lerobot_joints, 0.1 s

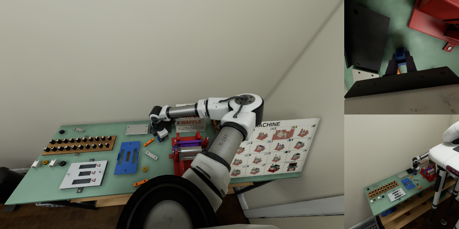R joints 51 100 -112 122 -93 66 128, 638 35 24, 0 0 -100, -86 -52 0, 21. Torso joints 665. Base. Camera 249 -6 656, 68 -5 -73, -8 -100 0
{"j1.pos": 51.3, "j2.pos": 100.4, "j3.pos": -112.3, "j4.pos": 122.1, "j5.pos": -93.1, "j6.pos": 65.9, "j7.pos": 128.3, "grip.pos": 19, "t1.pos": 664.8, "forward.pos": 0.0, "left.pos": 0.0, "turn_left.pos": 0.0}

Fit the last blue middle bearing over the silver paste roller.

{"j1.pos": 51.5, "j2.pos": 100.7, "j3.pos": -111.9, "j4.pos": 122.2, "j5.pos": -92.7, "j6.pos": 66.0, "j7.pos": 128.2, "grip.pos": 10, "t1.pos": 664.9, "forward.pos": 0.1, "left.pos": 0.0, "turn_left.pos": 0.0}
